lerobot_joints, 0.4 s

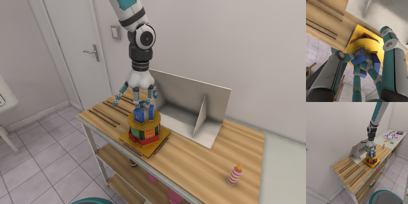R joints 25 38 115 7 31 91, 473 -170 183, -4 9 -99, -54 -84 -5, 16, tips 0 -19 147, 89 -29 145, 9 12 146, -8 11 147, -90 -29 145. Torso joints 874. Base. Camera 107 -462 497, 71 44 -55, 52 -86 -2
{"j1.pos": 24.6, "j2.pos": 37.7, "j3.pos": 115.4, "j4.pos": 7.3, "j5.pos": 31.5, "j6.pos": 91.3, "grip.pos": 10, "thumb_x.pos": 0.0, "thumb_y.pos": -18.7, "thumb_z.pos": 146.9, "index_x.pos": 89.4, "index_y.pos": -29.0, "index_z.pos": 144.9, "middle_x.pos": 8.7, "middle_y.pos": 12.0, "middle_z.pos": 145.7, "ring_x.pos": -8.5, "ring_y.pos": 11.5, "ring_z.pos": 146.6, "little_x.pos": -90.0, "little_y.pos": -29.1, "little_z.pos": 145.2, "t1.pos": 874.1, "forward.pos": 0.0, "left.pos": 0.0, "turn_left.pos": 0.0}

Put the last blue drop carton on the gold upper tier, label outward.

{"j1.pos": 24.9, "j2.pos": 35.1, "j3.pos": 116.1, "j4.pos": 6.9, "j5.pos": 33.4, "j6.pos": 91.5, "grip.pos": 22, "thumb_x.pos": 0.0, "thumb_y.pos": -28.2, "thumb_z.pos": 146.2, "index_x.pos": 103.4, "index_y.pos": -34.0, "index_z.pos": 136.9, "middle_x.pos": 15.5, "middle_y.pos": 20.8, "middle_z.pos": 145.9, "ring_x.pos": -16.2, "ring_y.pos": 21.4, "ring_z.pos": 146.5, "little_x.pos": -102.9, "little_y.pos": -33.1, "little_z.pos": 137.2, "t1.pos": 874.1, "forward.pos": 0.2, "left.pos": -0.1, "turn_left.pos": 0.0}
